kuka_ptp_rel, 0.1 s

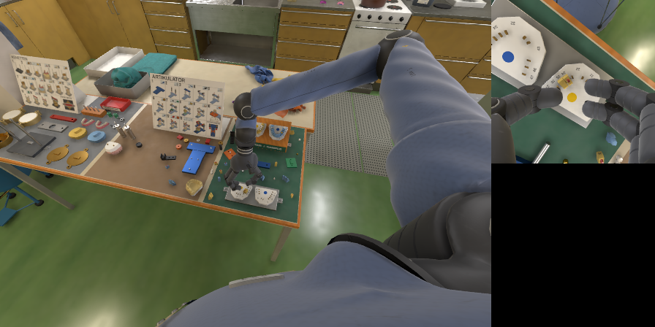R joints 87 43 -111 117 -67 2 73, 556 -175 61, -22 13 -97, 4 99 13, 24, tips 0 -24 158, 15 22 160, -15 23 160. Torso joints 813. Base. Head -20 52. Camera 127 -33 802, 58 -21 -79, -34 -94 0

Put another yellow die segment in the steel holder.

PTP_REL {A1 0.85, A2 -2.48, A3 -0.66, A4 -1.68, A5 -1.86, A6 1.18, A7 -8.20}
GRIP(24.6)
